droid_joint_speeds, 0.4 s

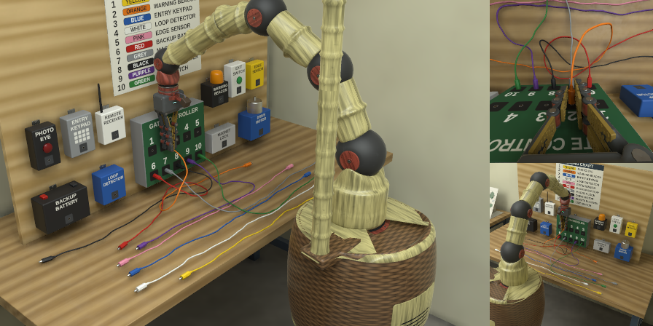R joints -15 27 22 73 0 56 3, 685 176 942, 2 1 -100, -21 98 0, 12. Torso joints 163. Base. Camera -886 1088 1733, 71 -55 -43, -61 -79 0

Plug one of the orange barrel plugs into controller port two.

[0.00, 0.01, 0.00, -0.01, 0.00, 0.00, 0.00, 1.00, 0.000, 0.000, 0.000, 0.000]
